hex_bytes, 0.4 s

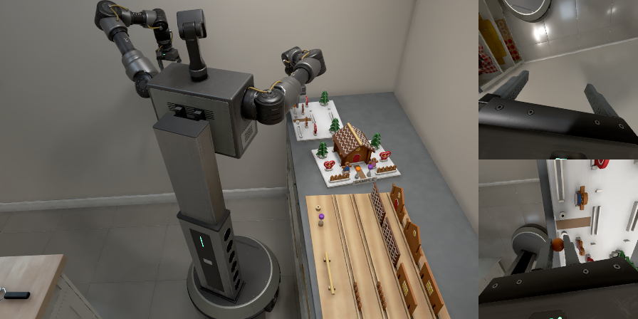R 190 1070 1569, 1 100 0, 99 -1 14, 20. L -444 856 1670, 0 100 0, -90 0 43, 110. Base. Camera 1189, -7 67 74, 100 10 0

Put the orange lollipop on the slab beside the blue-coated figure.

91D8A89037FB7FB90FFFF800800800800800800000800800800
